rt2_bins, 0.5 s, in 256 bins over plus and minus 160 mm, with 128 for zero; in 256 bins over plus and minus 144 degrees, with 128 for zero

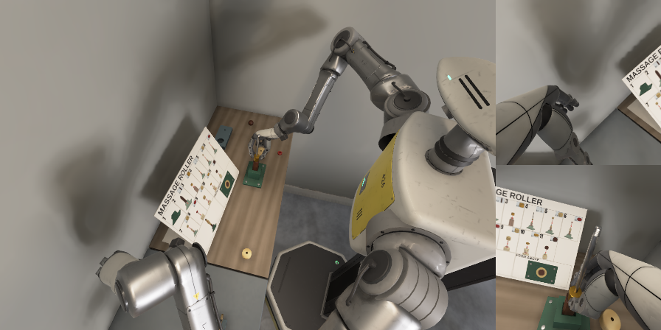R 510 -224 148, 2 36 -93, 100 -8 0, 19, tips 15 32 134, 26 67 135, 7 66 135, -11 47 60. L 582 397 340, 0 0 -100, -100 0 0, 104, tips 9 10 133, 25 -112 135, 7 -113 135, -11 -113 131. Base. Camera 304 431 982, 21 -56 -80, -92 -40 4

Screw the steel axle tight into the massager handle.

0 129 129 128 128 128 149 199 128 117 130 129 134 129 128 133 130 128 128 128 128 128 128 128 128 128 0 128 128 128 128 128 128 128 128 128 128 128 128 128 128 128
